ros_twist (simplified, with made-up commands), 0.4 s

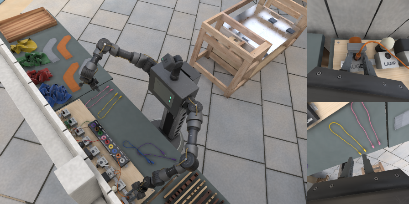R 464 -429 243, -34 6 -94, -17 -98 0, 28. L 735 394 73, 69 -15 -71, -22 -98 0, 30. Base. Camera 923 640 1745, -41 -38 -83, -77 63 9

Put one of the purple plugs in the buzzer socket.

right_twist: {linear: {x: 0.000, y: 0.000, z: 0.000}, angular: {x: 0.00, y: 0.00, z: 0.00}}
right_gripper: {position: 0.027}
left_twist: {linear: {x: -0.075, y: 0.011, z: 0.166}, angular: {x: 0.11, y: 0.16, z: -0.09}}
left_gripper: {position: 0.030}
cmd_vel: {linear: {x: 0.000, y: 0.000}, angular: {z: 0.000}}
